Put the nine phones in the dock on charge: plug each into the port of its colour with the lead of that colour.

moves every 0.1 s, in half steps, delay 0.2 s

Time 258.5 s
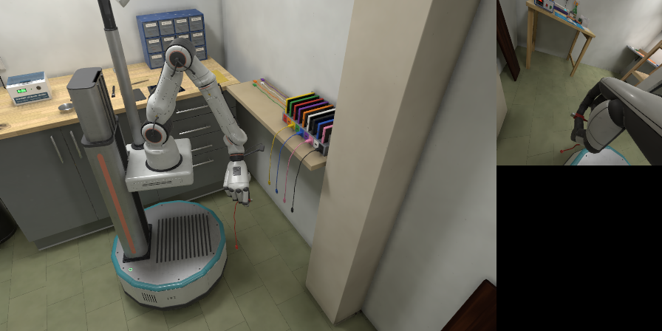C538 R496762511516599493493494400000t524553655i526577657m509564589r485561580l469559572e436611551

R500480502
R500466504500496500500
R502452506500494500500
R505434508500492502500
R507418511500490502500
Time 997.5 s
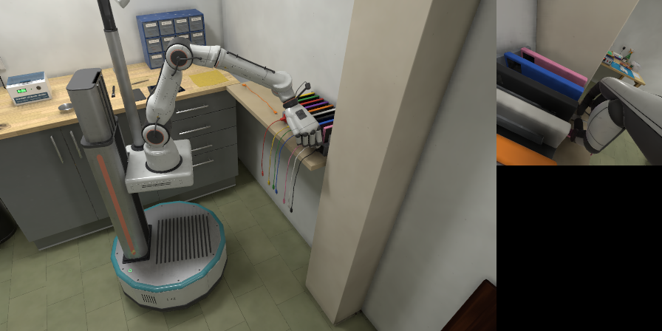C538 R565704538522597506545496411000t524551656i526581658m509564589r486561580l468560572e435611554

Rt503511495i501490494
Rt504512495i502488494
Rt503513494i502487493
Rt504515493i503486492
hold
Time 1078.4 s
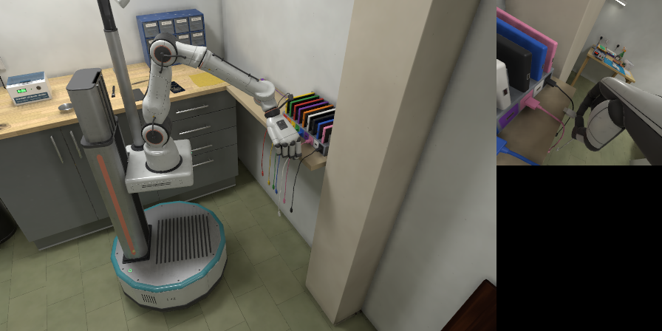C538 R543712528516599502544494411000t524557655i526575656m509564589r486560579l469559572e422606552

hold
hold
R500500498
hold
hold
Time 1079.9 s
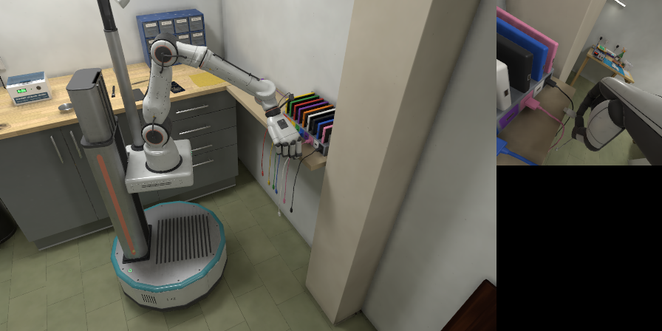C538 R544711528514599501544494410000t524557655i526575656m509564589r486560579l469559572e422606553

R515486507
R517494509500500502500
R519496509
R521496508
R521498508
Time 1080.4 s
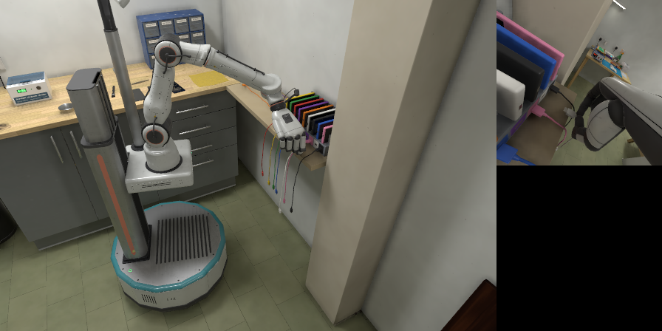C538 R547707530510599499544494410000t524557655i526575656m509564589r486560579l469559572e426608553

R521498510
R519498510
R519496509
R519496509
R521498508
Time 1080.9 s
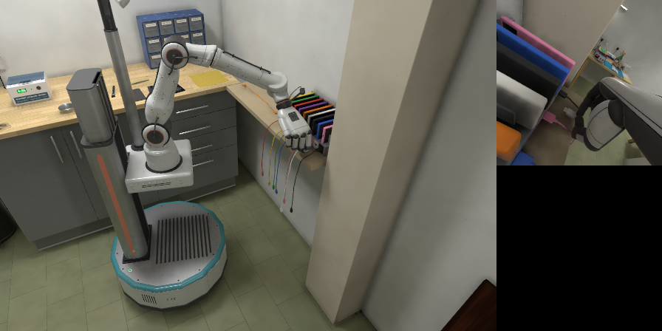C538 R553707533510599499544494410000t524557655i526575656m509564589r486560579l469559572e431609554

R519498509
R513496507
R506496505
R504496502
hold
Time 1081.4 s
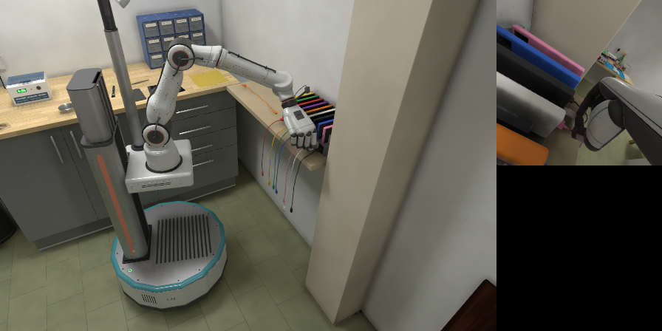C538 R558707535510600499544494410000t524557655i526575656m509564589r486560579l469559572e436611555

hold
hold
hold
hold
hold
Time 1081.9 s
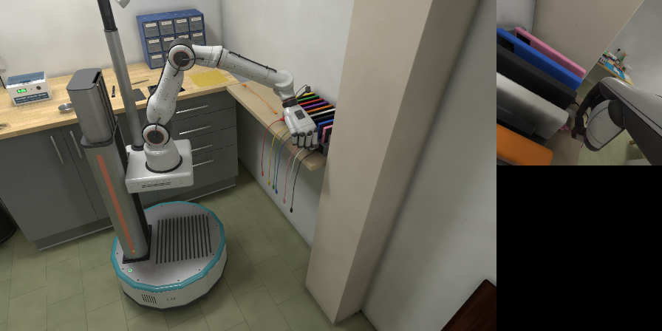C538 R559706536510599499544494410000t524557655i526575656m509564589r486560579l469559572e436612555

hold
hold
hold
hold
hold
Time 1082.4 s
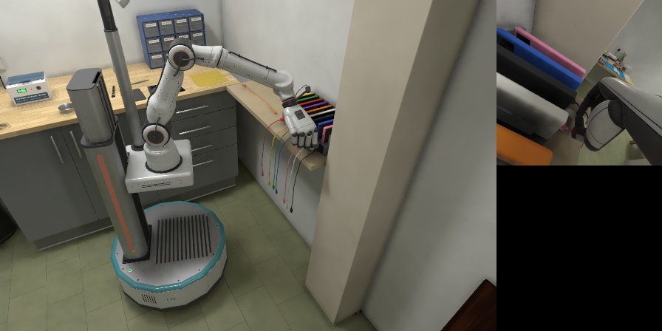C538 R559706536510599499544494410000t524557655i526575656m509564589r486560579l469559572e436612555

hold
hold
hold
hold
hold
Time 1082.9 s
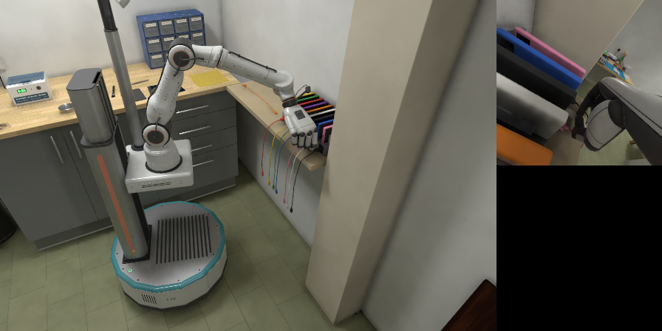C538 R559706536510599499544494410000t524557655i526575656m509564589r486560579l469559572e436612555

hold
R500498500
hold
R500498502
R500496502
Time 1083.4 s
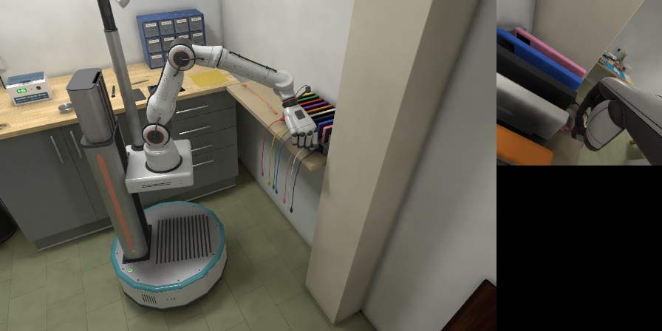C538 R559706536510599499544494410000t524557655i526575656m509564589r486560579l469559572e437612555

R500496500
R500498498
hold
hold
hold
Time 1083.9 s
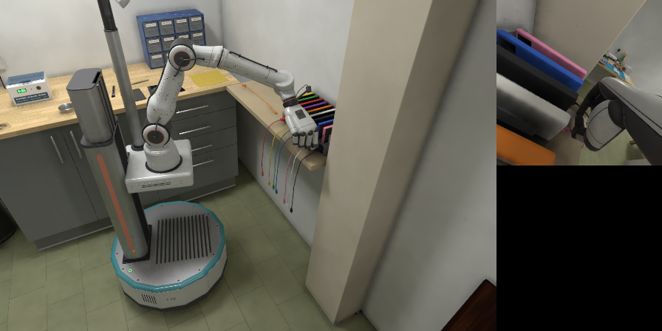C538 R560706536510599499544494410000t524557655i526575656m509564589r486560579l469559572e437612555

hold
R498500498
hold
hold
hold
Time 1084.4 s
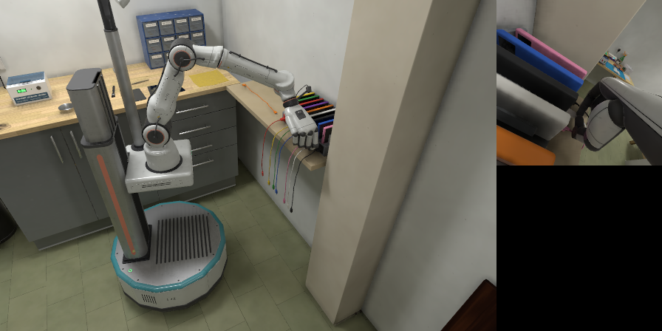C538 R560706536510599499544494410000t524557655i526575656m509564589r486560579l469559572e437612555

hold
hold
R500498500
hold
R502498502
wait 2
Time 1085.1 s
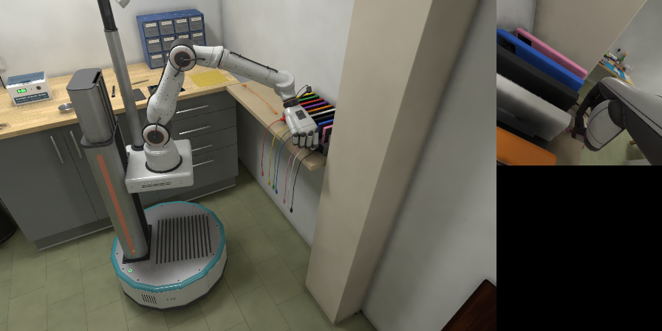C538 R560707536510599499544494410000t524557655i526575656m509564589r486560579l469559572e437612555

hold
hold
hold
hold
R500496500
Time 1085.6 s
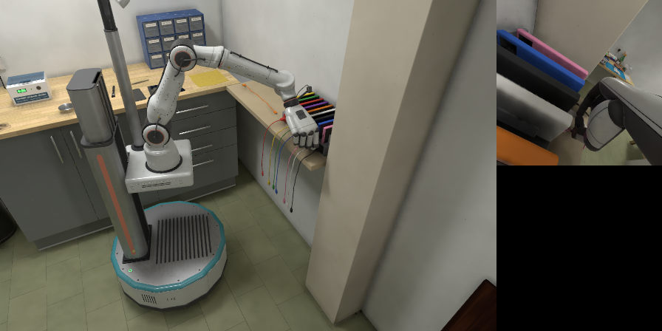C538 R561707536510599499544494410000t524557655i526575656m509564589r486560579l469559572e438612555

hold
R500498502
R500498502
hold
hold
hold
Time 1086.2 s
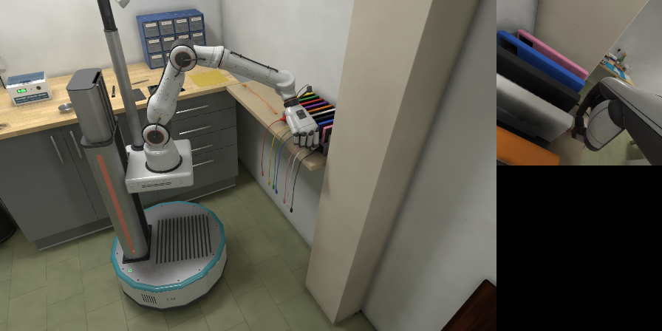C538 R561706536510599499544494410000t524557655i526575656m509564589r486560579l469559572e438612555

hold
hold
R500498500502500496500
R500496500503500494500
R500496500503500494500
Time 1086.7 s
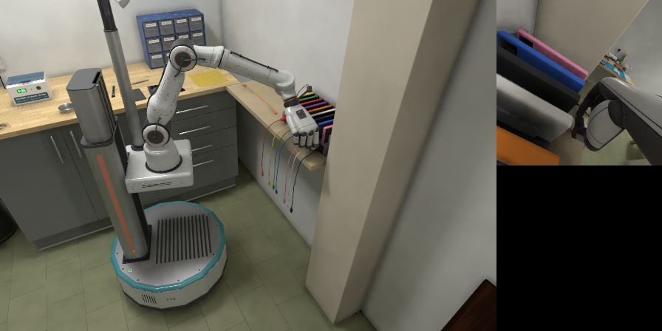C538 R561706536511599499544494410000t524557655i526575656m509564589r486560579l469559572e438612555

R498498502502500494500
R498498502503500492500
R498494500503500492500
R500494500503500494500
R500496500503500494500
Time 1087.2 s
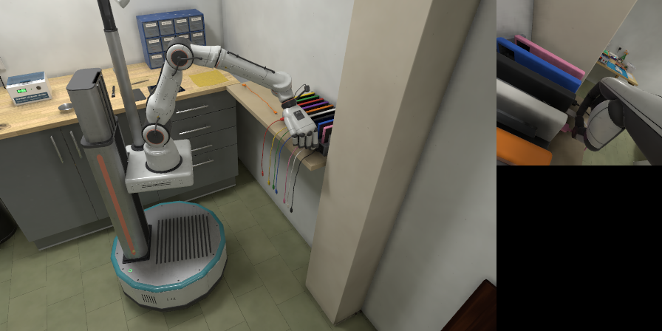C538 R561706536517599502543494410000t524557655i526575656m509564589r486560579l469559572e435611555

hold
hold
hold
hold
hold
